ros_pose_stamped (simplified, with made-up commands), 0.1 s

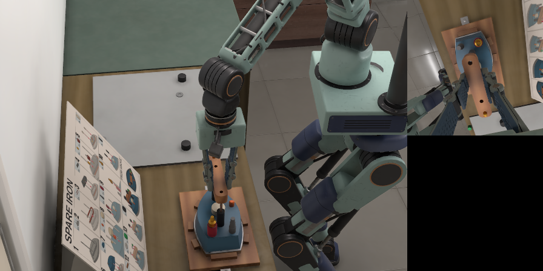R 372 405 954, -1 -1 -100, 99 13 -1, 27. Base. Camera 420 1418 1988, -1 -75 -66, -100 1 1
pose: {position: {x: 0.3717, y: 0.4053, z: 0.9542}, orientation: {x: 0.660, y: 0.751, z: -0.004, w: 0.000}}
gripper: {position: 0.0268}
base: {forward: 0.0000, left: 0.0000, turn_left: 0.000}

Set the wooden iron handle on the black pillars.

pose: {position: {x: 0.3717, y: 0.4053, z: 0.9437}, orientation: {x: 0.660, y: 0.751, z: -0.004, w: 0.000}}
gripper: {position: 0.0154}
base: {forward: -0.0001, left: 0.0000, turn_left: 0.000}
